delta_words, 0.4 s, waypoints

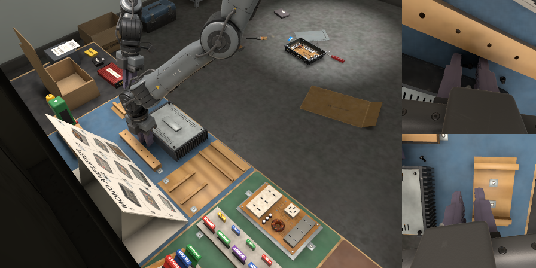R -315 737 907, -21 94 -28, -80 0 60, 17. L -253 849 733, 0 100 0, -83 0 56, 22. Base. Camera 868, -5 75 66, 100 7 0

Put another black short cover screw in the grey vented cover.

L right 1 down 8 near 1 tipaway 0 close 5
